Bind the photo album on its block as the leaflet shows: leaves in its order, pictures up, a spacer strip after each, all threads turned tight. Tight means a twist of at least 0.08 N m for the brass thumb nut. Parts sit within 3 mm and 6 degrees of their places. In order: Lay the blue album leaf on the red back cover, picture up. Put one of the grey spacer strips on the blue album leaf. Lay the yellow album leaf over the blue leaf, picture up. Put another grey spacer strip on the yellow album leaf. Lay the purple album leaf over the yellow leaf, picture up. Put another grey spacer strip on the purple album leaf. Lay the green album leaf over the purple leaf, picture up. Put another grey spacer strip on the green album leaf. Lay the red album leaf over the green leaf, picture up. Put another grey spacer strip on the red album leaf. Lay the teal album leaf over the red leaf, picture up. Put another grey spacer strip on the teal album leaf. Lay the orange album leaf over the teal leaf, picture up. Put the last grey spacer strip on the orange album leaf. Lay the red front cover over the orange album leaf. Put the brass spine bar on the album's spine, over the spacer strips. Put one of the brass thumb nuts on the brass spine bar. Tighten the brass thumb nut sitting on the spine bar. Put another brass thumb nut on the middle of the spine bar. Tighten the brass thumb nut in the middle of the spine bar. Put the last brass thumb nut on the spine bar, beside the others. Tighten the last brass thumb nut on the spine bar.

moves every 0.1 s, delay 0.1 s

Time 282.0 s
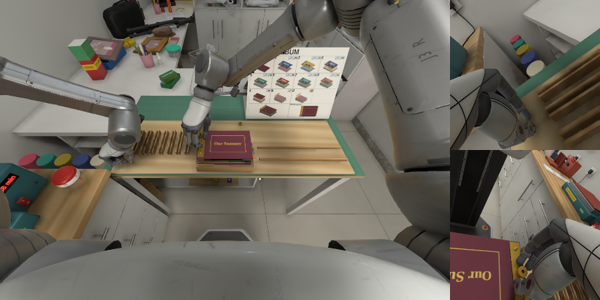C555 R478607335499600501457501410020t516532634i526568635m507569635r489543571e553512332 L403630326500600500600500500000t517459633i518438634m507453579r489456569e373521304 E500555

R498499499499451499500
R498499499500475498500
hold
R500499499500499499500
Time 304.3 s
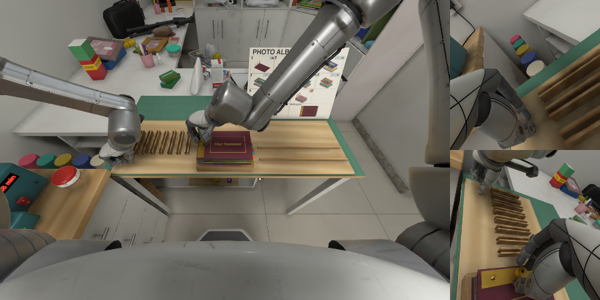C555 R478608334500600500418500557018t516534634i526569635m507569635r489544571e563497325 L403630326500600500600500500000t517459633i518438634m507453579r489456569e373521304 E500555

R501499500500452500500t500498500
R501500500499444500500
R501499501499441500500e495518510
R501500501499440500500
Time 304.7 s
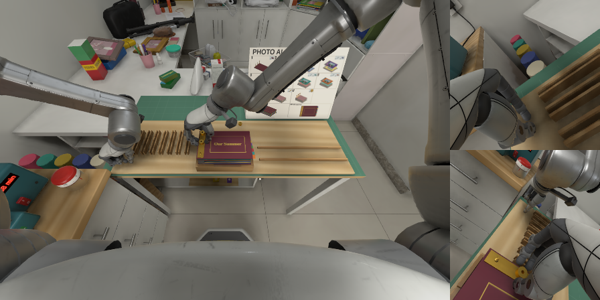C555 R478608334501600501400501491020t516533634i526569635m507569635r489543572e568501326 L403630326500600500600500500000t517459633i518438634m507453579r489456569e372521304 E500555

R501500501499440500500
R500500500499439499500 L500505499
R499499499499439499500
R499499499499444499500 L500504499
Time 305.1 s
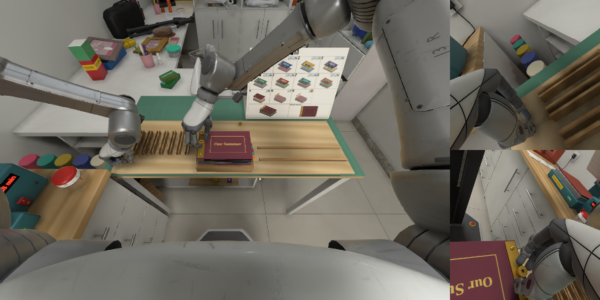C555 R478608335499600501442501419020t516533634i526569635m507569635r489543572e559509331 L403630326500600500600500500000t517459633i518438634m507453579r489456569e372521304 E500555

R499499500499464499500
R500500500
R501500499500497499500
R501500499500500499500
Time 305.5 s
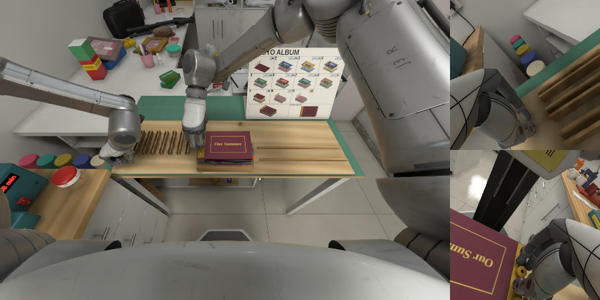C555 R478608335500600500480500402020t516533634i526569635m507569635r490543572e547514332 L403630326500600500600500500000t517459633i518438634m507453579r489456569e373521304 E500555

Rt500501500i500499500m500499500
R500499500500501499500t501504500i500495500m500496500
R501499500500502500500
R501499499500505500500t501504500i500495500m500496500
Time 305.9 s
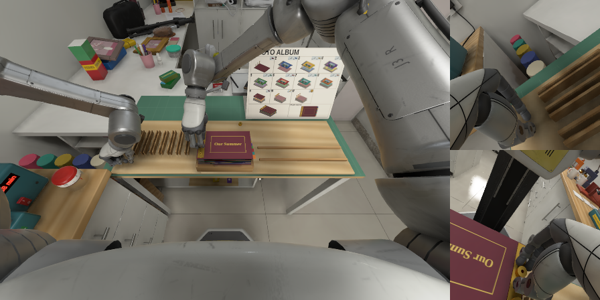C555 R478608335501600500480500402016t516535634i526566635m507567635r489543572e546514332 L403630326500600500600500500000t517459633i518438634m507453579r489456569e373521304 E500555

R501500499500510500500t500503500i500499500m500496500e506497499
R501500500500522500500t500499500m500496500
R501500499501533500500t500500499i499498500m500501500
R502499499501536501500t501510497i499493498m500496498r500500498
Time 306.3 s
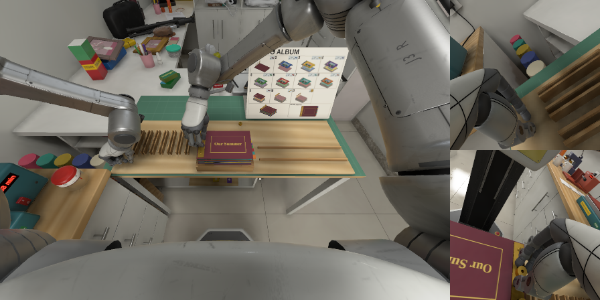C555 R478607335501600500459500409013t516535634i526565636m507564636r490543572e549512331 L403630326500600500600500500000t517459633i518438634m507453579r489456569e373521304 E500555

R502499499500534501500t502521493i498489496m499492495r500500497
R501499500500537501500t503527490i498487495m499487494r500500497
R501499499500542501500t502524491m499487494r500500497
R501498498501544501500t502523491m500489495r500500497
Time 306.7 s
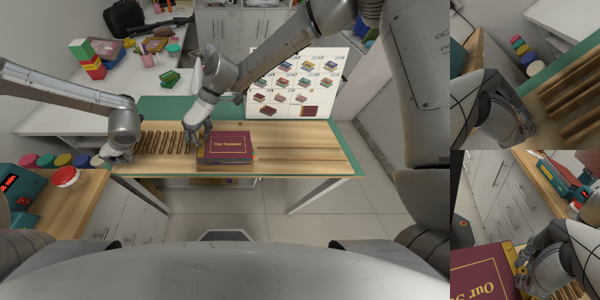C555 R478608335501600500419501442007t517539633i526562635m506562634r490543569e560508330 L403630326500600500600500500000t517459633i518438634m507453579r489456569e373521304 E500555

R500499498501543501500t502523490i497488495r500500497
R500499499501540501500t502523490r500500497
R500499499500537501500t502523490r500500497
R500498499500532500500t502523490r500501497
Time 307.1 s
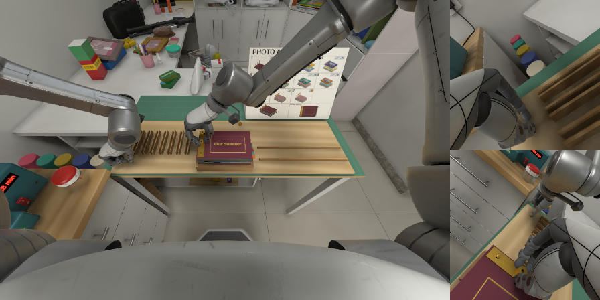C555 R478608335501600500400501497007t517539633i527562635m507562634r490543565e568502327 L403630326500600500600500500000t517459633i518438634m507453579r489456569e372521304 E500555

R500498499501528500500t502523491r500501497
R500499499501517500500t502523491
R500499499501507500500t502523491r500501498
Rt502523491
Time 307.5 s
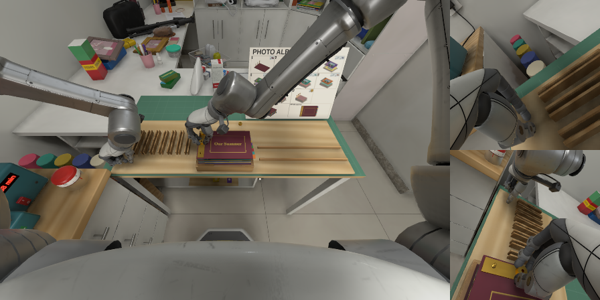C555 R478608335501600500404501529007t517539633i527561635m507563634r490544562e567499325 L403630327500600500600500500000t517459633i518438634m507453579r489456569e373521304 E500555

Rt502523491r499501499
Rt502523491r499502499
Rt502523491
R500498499t502523491
Rt502523491
Rt502523491
Rt502523491
Rt502523491
Rt502523491
R500498499500499500500t501512496i498495498m499494497
R500498500500497500500t500500499i500499500m500499500
